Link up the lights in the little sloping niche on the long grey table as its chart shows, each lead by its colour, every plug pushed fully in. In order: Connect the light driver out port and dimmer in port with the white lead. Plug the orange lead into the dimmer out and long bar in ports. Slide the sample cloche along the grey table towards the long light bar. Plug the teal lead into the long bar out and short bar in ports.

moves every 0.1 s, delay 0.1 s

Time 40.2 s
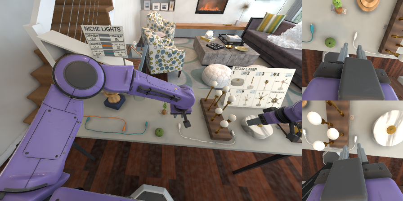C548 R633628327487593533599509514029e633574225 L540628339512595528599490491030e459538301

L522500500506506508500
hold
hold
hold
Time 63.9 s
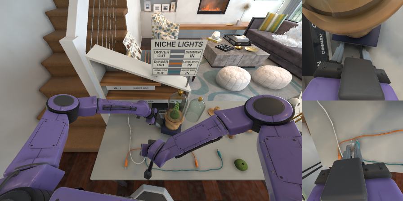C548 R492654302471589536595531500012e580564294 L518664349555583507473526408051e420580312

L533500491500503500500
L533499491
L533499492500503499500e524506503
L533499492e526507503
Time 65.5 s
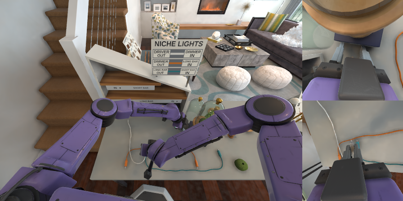C548 R492653302471589536595531500012e580564294 L558664339556583500461526412051e455586312

L521500495
L516500496
hold
hold
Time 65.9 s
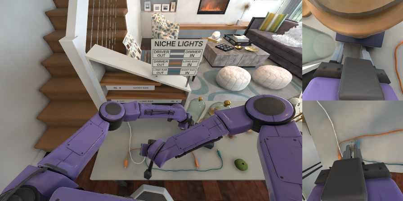C548 R492653302471589536595531500012e580564294 L566664337556583498459526412051e462587310

hold
hold
L494494503500501500497e492500503
L486488506500501500494e482495506
L471480509500502501500e470488511
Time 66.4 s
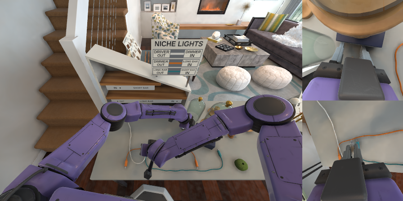C548 R492653302471589536595531500012e580564294 L567663337556583498459526412048e463587310

L458476509499503502500e458483512
L446477505498505503500
L440479500498506504495
L437483495497507505500
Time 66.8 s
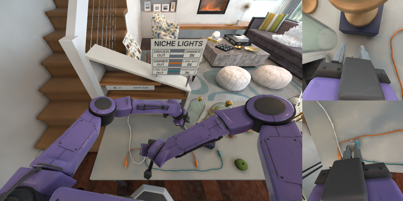C548 R492653302471589536595531500012e580564294 L555656339554584496456525413045e451583313

L436485491497507506497
L435487489497507506500e446486498
L434488489497508506500
L434488488497508506500
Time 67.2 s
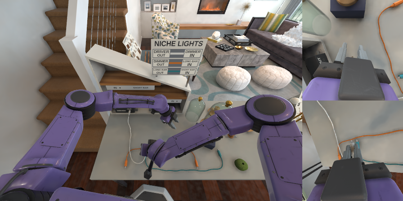C548 R492653302471589536595531500012e580564294 L535651337549586491449520416037e433576315

R501500501 L434487488497508506495
R507502508500500499500 L435487487497508506500e451488485
R515504516500500498500 L435487487498508506500e452489482
R525507530500500497500 L436486487498508506500e452492479
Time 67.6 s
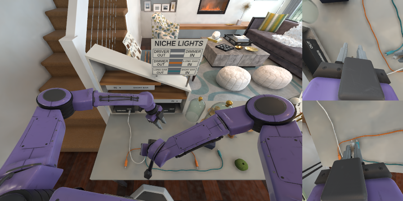C548 R492653302471589536595531500012e580563294 L514647334543589485441515420032e416572311

R532509541500501496500 L436485486498508506500
R532510551500501495500 L436484484498508506500
R526510558500501495500e508500497 L437484482498508506500
R516508563500500494500e495502502 L438484479498508506500
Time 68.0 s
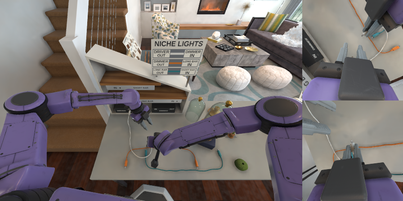C548 R501656314475590536596527499012e586563292 L493642329536591480434510426032e401569304

R507505565500500494500e486506506 L439484476498508507500
R502503567500500494500e480507508 L441484475498508507500
R501501567500500495500e477511509 L445485475498508506500
R501500566501500495500e477512508 L455487478498507505500
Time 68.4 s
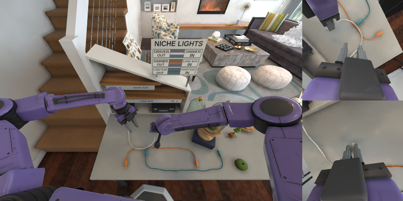C548 R505658335481592536598520499012e583564293 L473637323529593477428505431032e388567293

R501498562501500495500e476515508 L466490483499505504500
R500499552 L480494490
R500499539 L490498495
R500500523
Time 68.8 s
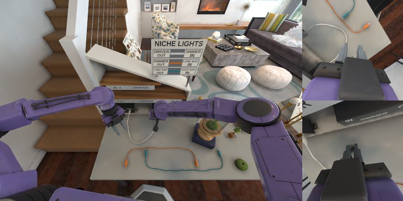C548 R505658355487592536599515499012e576569296 L461633317523594474423501436032e380567284

hold
hold
R500499500
hold
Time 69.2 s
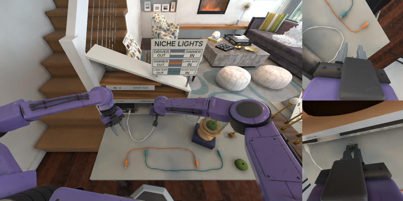C548 R505659361487592536599514499012e573571296 L460633316522594474423501436032e379567283

hold
Re496493500
Re486479500
R499500499e476468499
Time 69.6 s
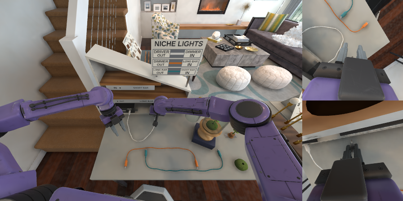C548 R505658361487592536599514499012e573570296 L460633316522594474423500436032e379567284

Re468462497
Re465464495
Re462467493
Re463473492
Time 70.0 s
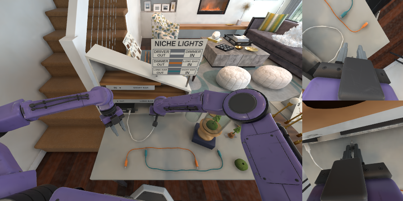C548 R505659361487592536599514499012e564560296 L460633316522594474423500436032e380567284

R502499501e469479492
Re480489495
hold
hold
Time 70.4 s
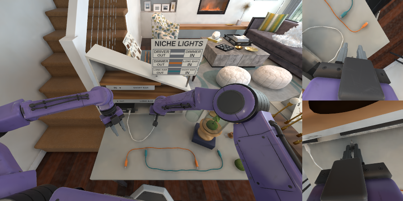C547 R506658361487592536599514499012e554552294 L460633316522594474423500436032e380567284

hold
hold
hold
R502500504
R505501509499500500500
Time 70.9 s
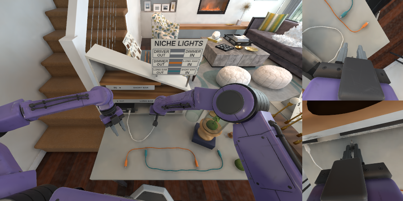C548 R506658361487592536599514499012e553551293 L460633316522594474423500436032e380567284

R506501513
R505501514
R503501513
R502501512
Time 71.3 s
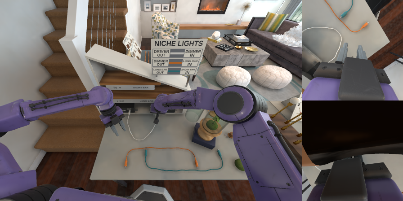C548 R507658365487593535599514499013e555554294 L460633316522594474423500436032e379567283

R500501513
R501501515
R500501514
hold
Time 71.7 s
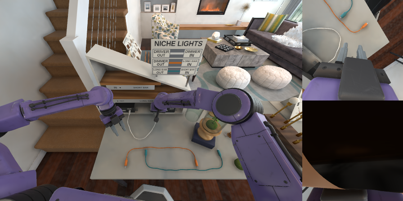C547 R507659368487593534599514499012e556558297 L460632317522594474423501436032e379567285

R500501509502500500500
hold
hold
R500500505501500500500 L500500501
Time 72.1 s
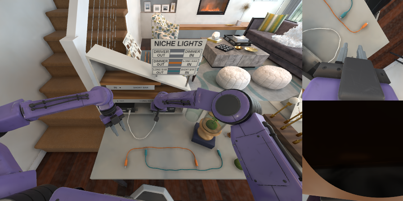C547 R507659368487593534599514500012e556559297 L460632317522594474423501436032e379567285

R500500501500500500514 L500500500
R500500500 L500500499
L500500499
hold
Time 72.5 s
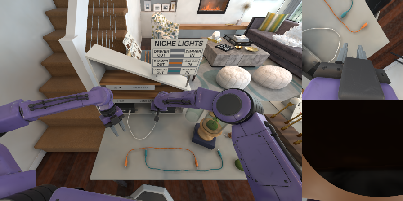C548 R507659367487593533599514500026e557558295 L460632315522594474423500436032e379567283

R500497498
R501490493500499500500
R503481486500496500500
R504473472500488499500
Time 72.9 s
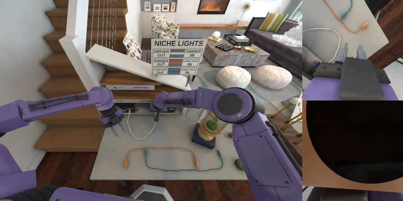C548 R507657366487593533599514500026e556557295 L460632315522594474423500436032e379567283

R504470457500478498500e531462486 L500500499500501500500
R503474448500469498500e539468486 L501501498500502500500
R502481444501463498500e543478487 L501502496500504500500
R501488444501461498500e543487488 L502505495500506500500
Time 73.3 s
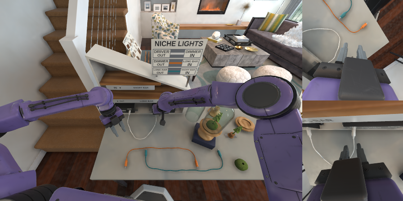C547 R509648354481593530596512524026e564546292 L460633315522594474422500437032e379567283

R502491445501460497500e544495489 L502507493500508500500
R502492447501459498500 L503509491500510500500
R504493450501459498503 L503510489500511500500
R507495454501459499500 L504511488500512500500
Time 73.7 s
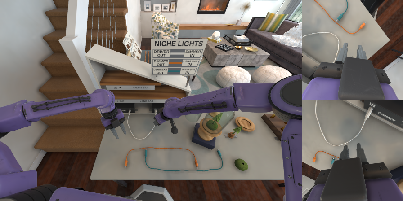C548 R509645336472594521577508563026e578542287 L461635313520594472417501444032e380567284

R509496457501459499500 L504511487500513500500
R510498460500459499500 L504511487500514500500
R511498462500459499500e537524491 L503511487500514500500
R513500464500459500500 L503512487500514500500
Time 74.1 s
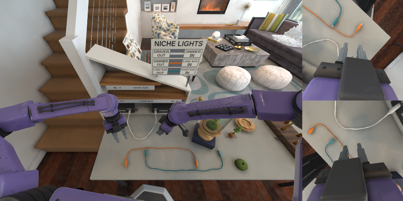C548 R512644322466594508541507591029e591546284 L462639309515594469410501457032e381568286

R515500466500459500500 L503512487500513500500
R516501468500459500500 L504512488500513500500
R516501469500460500500 L504511488500513500500
R516501470500460500500e516517494 L503512488500514500500
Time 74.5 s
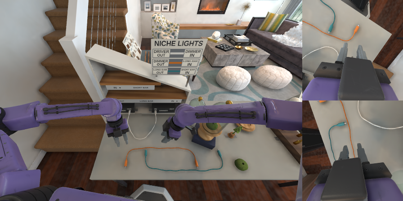C548 R516644311466594493496506600029e601553281 L463642305510594467404500471032e383568289

R517501470500460500500e513516495 L503512487500514500500
R518501470500460500500 L503512488500514501500
R519502472500460500500 L504512487500513501500
R521502473500460500500 L504514487500513500500e508507509
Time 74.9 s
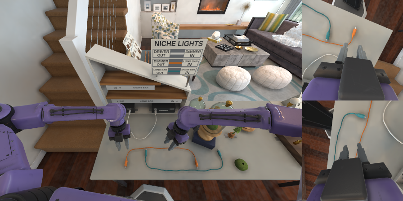C548 R522644301472594480453505588029e606558279 L464646301505594466401500487032e386569292

R522503476499460500500 L503516486500512500500e508511508
R525504479499460499500 L502518487500509500500
R528505482499460499500 L501519487500506500500
R532505486499460498500e504506498 L501517490
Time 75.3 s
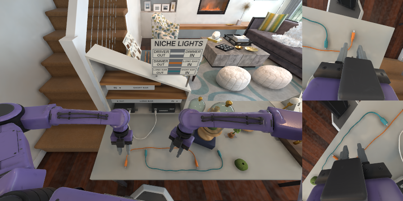C548 R529645293484594469419506558029e608561278 L465652296500594465400499500032e388572295

R536507489499460498500e505507497 L500514492
R539508493499460497500e505508497
R542510497499460496500 L500504498
R545513501499461496500
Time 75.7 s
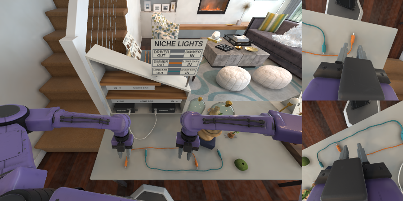C548 R541648290501594465402508517029e610563277 L465656294499594465400500501032e389574295

R545516504500464496500
R538520506500474497500
R528521507
R516516506
